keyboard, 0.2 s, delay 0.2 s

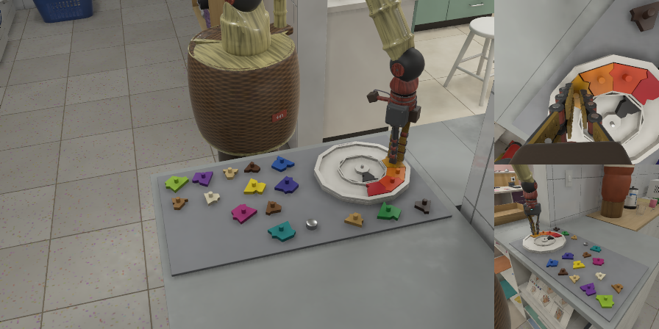R 360 870 1155, 1 100 -1, -55 0 -84, 10. Base. Camera 922, -3 60 80, 100 6 0

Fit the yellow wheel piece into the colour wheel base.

> z12
